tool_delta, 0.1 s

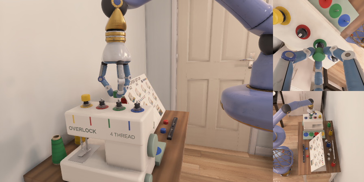R -64 119 508, -3 100 -4, 99 2 -17, 23, tips 0 -18 146, 18 10 146, -17 10 146. Base. Camera 414, -1 23 97, 100 4 0

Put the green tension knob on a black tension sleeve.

R501501504500500500485t500513494i484491492m516490491 B500500500
